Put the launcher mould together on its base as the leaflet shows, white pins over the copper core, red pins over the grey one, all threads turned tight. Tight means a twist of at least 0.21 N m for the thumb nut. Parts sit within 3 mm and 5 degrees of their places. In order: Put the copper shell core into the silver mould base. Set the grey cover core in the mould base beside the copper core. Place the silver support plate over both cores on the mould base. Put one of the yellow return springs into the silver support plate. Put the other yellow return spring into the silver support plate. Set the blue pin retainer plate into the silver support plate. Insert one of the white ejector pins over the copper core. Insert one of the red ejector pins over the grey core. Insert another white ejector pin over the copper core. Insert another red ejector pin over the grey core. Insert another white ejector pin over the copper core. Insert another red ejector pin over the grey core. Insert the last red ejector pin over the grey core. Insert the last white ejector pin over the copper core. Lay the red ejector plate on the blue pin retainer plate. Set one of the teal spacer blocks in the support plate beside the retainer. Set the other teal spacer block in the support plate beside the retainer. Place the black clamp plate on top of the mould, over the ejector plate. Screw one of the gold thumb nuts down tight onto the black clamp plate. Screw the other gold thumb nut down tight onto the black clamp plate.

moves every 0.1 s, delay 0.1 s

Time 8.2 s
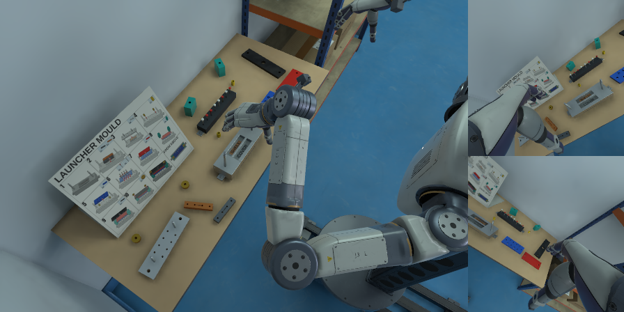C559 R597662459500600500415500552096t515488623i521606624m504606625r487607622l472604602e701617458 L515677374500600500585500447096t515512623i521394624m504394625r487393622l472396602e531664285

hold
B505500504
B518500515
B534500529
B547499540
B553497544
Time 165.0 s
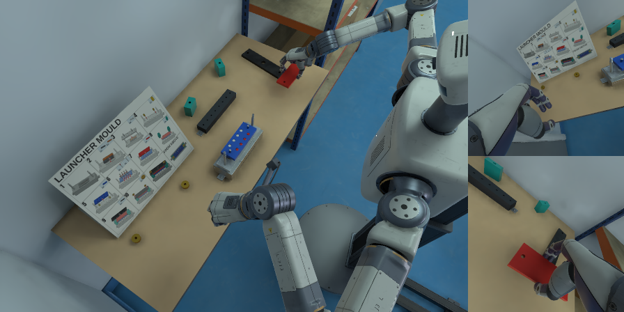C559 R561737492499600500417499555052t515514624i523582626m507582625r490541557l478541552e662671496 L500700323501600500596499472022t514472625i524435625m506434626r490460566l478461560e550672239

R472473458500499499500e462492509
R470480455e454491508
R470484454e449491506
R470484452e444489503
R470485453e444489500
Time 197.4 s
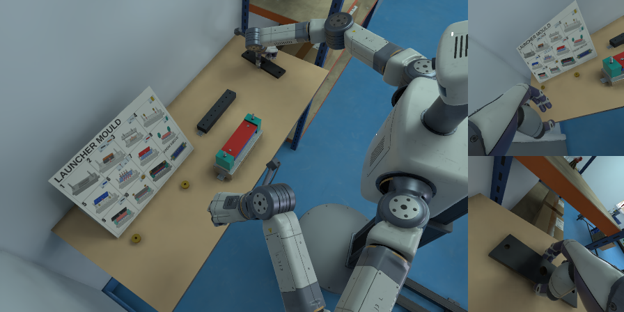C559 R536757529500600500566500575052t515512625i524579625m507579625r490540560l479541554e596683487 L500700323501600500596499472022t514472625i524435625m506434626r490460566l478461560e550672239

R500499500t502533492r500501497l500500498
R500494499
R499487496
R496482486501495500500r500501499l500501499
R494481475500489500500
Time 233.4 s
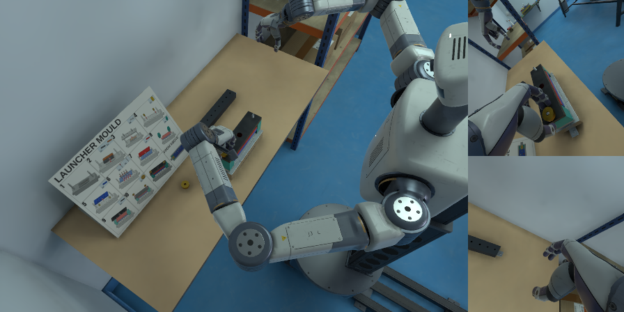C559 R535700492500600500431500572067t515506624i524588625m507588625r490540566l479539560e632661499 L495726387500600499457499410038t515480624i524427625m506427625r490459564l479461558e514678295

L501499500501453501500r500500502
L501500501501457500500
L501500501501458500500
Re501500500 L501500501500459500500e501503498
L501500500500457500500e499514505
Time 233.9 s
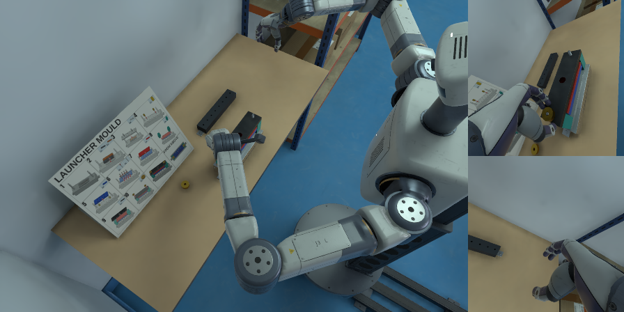C559 R535700492500600500431500572067t515506624i524588625m507588625r490540566l479539560e632661499 L495726387500600499539499408038t515480624i524427625m506427625r490460566l479461559e516672283

L500500500500453500500
L499499500500450500500
L499500501500449500500
L500500501500458501500
L500500501499476501500
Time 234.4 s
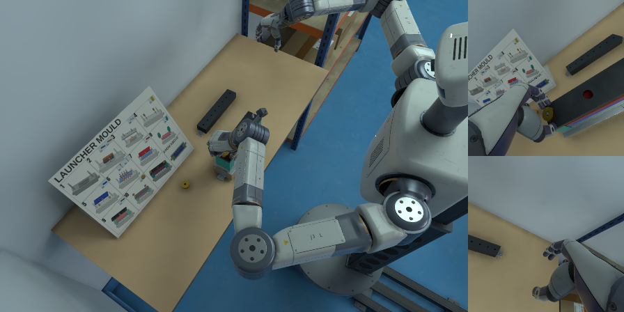C559 R535700492500600500431500572067t515506624i524588625m507588625r490540566l479539560e632661499 L495726387500600501594500465038t515480624i524427625m506427625r490460566l479461559e514676294

L500500500499492500500
hold
hold
Lt500495500i500505500m500504500
hold
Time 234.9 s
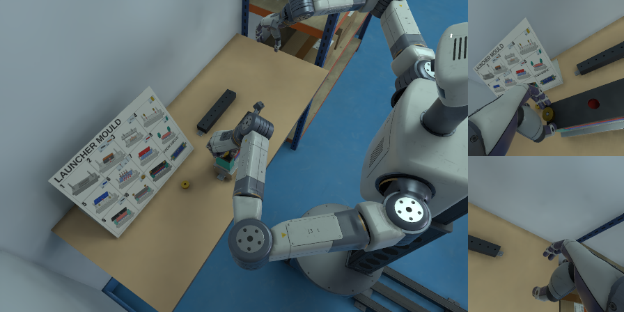C559 R535700492500600500431500572067t515506624i524588625m507588625r490540566l479539560e632661499 L495726387500600500596500472037t515479624i524427625m506427625r490460566l479461559e513677296

Lt500495500i500505500m500504500
Lt500496500i500505500m500504500
Lt500496500i500505500m500504500
Lt500496500i499505500m500504500
Lt500501500i499500500m500502500
Lt501490497i499506498m500504498r500500499l500500499
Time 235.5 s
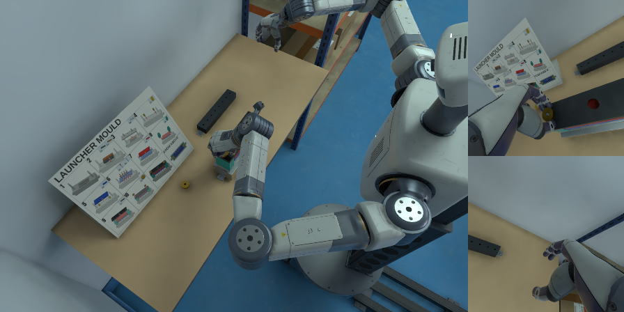C559 R535700492500600500431500572067t515506624i524588625m507588625r490540566l479539560e632661499 L495726387500600500596500471024t515473624i524434626m506434625r490460566l479461559e513677296

Lt502479493i498511496m500508496r500500497l500500498
Lt503470489i498516495m500513495l501500497
Lr500500497
Lr500500497l501499497
L500500500500501500500t503475491i497514496m500511496
L500500500500507500500t502481494i498510497m500508497r500500497l500500498
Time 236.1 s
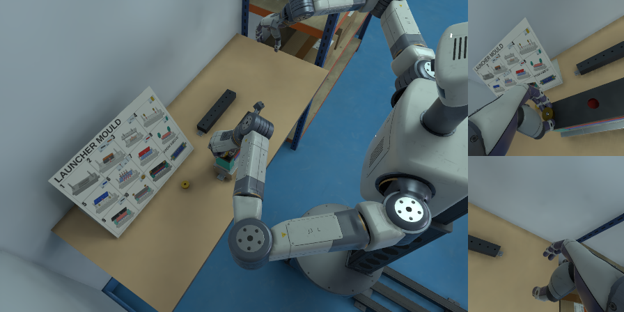C559 R535700492500600500431500572067t515506624i524588625m507588625r490540566l479539560e632661499 L495726387500600500596500471020t515471624i524436625m506435625r490460562l479460555e513677296

L500500500500515500500r500500497l500500498e502497487
L500500500500520500500l500500498
L500500500500521500500r500499497l500499498
L500500500500521500500
L500500500500521500500
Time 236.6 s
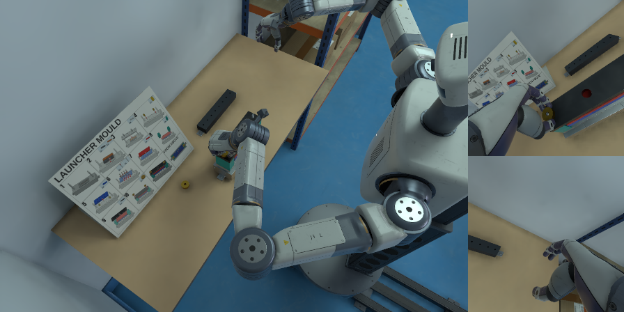C559 R535700492500600500431500572067t515506624i524588625m507588625r490540566l479539560e632660499 L495726387500600499584500446021t516471624i524436626m506435625r491459558l479460552e514676291

L500500500500521500500r499499499l500499499
L500500500500521500500
L500500500500521499500
L500500500500521499500t501480494r500499499e502496492
L500500500501521500500
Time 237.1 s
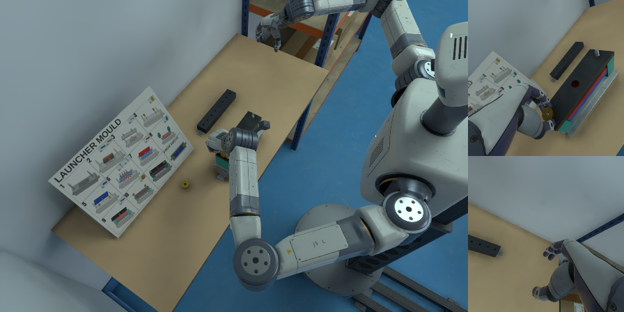C559 R535700492500600500431500572067t515506624i524588625m507588625r490540566l479539560e632660499 L495726387500600499559499419021t516471624i524436626m506435625r490458556l478459551e516676285

L500500500501521500500
L500500500500521500500
L500500500500521500500
L500500500500521500500
L500500500500521500500
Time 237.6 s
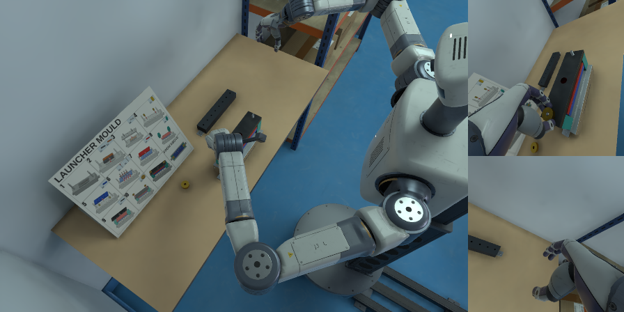C559 R535700492500600500431500572067t515506624i524588625m507588625r490540566l479539560e632661499 L495726387500600500523500403021t515471624i524436626m506435625r490457556l478459551e516676283

L500500501500521500500
L500500500500521500500
L500500500500521500500
L500500500500521500500
L500500501500521500500
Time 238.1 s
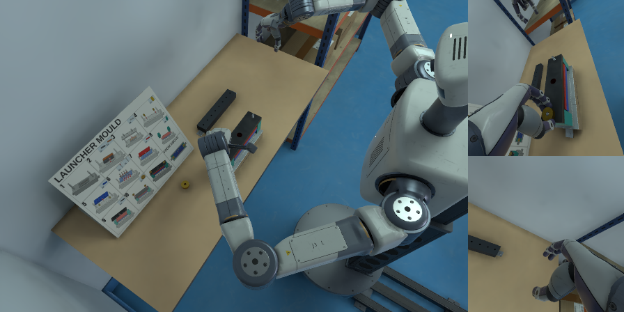C559 R535700492500600500431500572067t515506624i524588625m507588625r490540566l479539560e632661499 L495726387500600500487500401021t515471624i524436625m506435625r490457556l478459551e516679287

L499500500500521500500e497503513
L500500500500521500500t501479493i498511497m500509497
L500500501500521500500t501476492i498513496m499511496
L500500501500521500500t500481494i498511497m500509497
L500500500500521500500t501477492i498512496m500509496
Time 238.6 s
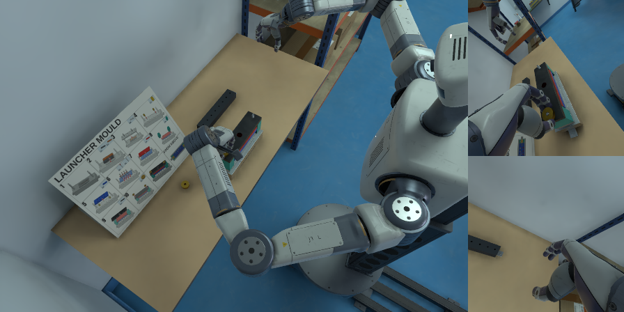C559 R535700492500600500431500572067t515506624i524588625m507588625r490540566l479539560e632661499 L495726387500600500455500411020t515471624i525436626m506436625r490457556l478459551e514681292

L500500501500521500500t501475491i497513496m500510496
L500500501499520500500t501476491e497497520
L500500501499514500500t501479493i498511496m500509496
Lt501476492i498512496m500510496
Lt502473490i497514495m500511495
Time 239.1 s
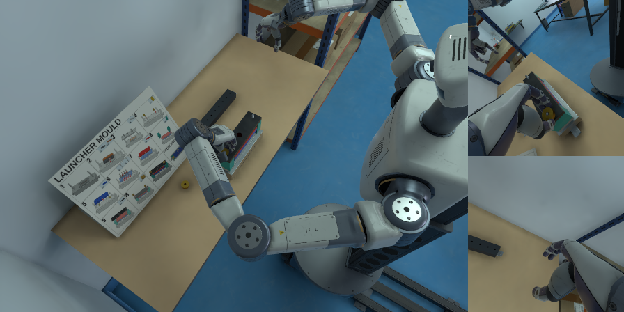C559 R535700492500600500431500572067t515506624i524588625m507588625r490540566l479539560e632661499 L495726387500600500430500429020t515471624i525436625m506436625r490457556l478459551e513681301

Lt502472489i497514495m500512495
hold
Lt501484495i499508497m500507497
Lt500499500i500501500m500501500
Lt500502500i500498500m500498500
Lt500504500i500496500m500496500
Lt500507500i500491500m500492500r500501502l500501501
Lt500507500i499492500m500492500r500501504l500501503
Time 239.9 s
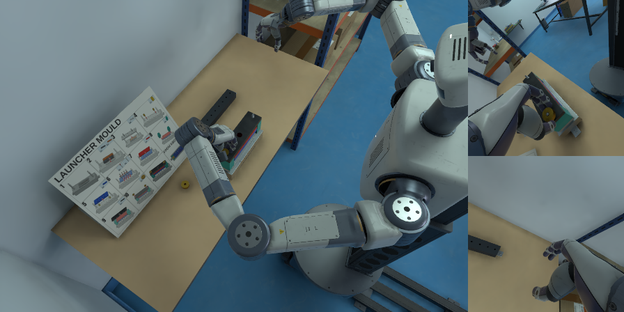C559 R535700492500600500431500572067t515506624i524588625m507588625r490540566l479539560e632661499 L495726387500600500430500428030t515476624i525431625m506431625r490458556l478459551e513681301

Lt500504500i499495500m500496500l500501503
Lt500501500i499499500r500501506l501501505
L500500499500491500500l500500503
L500500499500473501500i500501500r500501505l500500503
L500500499500458501500r500500502l500500502
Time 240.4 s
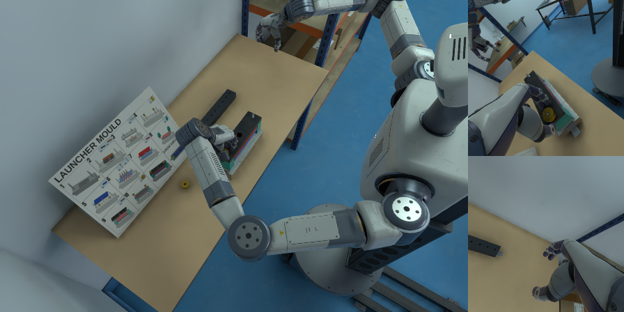C559 R535700492500600500431500572067t515506624i524588625m507588625r490540566l479539560e632661499 L495726387499600499442499419038t515480624i524427625m506427625r490460564l478460557e513681297

L500500499501451500500r500500502e507491461
L500499499501451500500l500500501
L501499500501453500500l500500501
L501500501501455500500
L501500501500455500500e502504494
